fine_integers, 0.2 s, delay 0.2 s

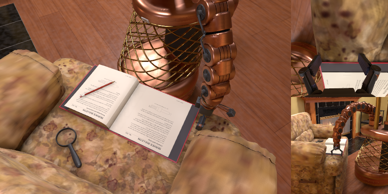R 192 595 489, 1 0 -100, 82 58 0, 96. Camera 668 882 1369, -31 -48 -82, -85 52 1
19168,59472,48946,14445,27834,41,9561

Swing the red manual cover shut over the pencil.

19367,59333,48355,14442,27844,82,9563
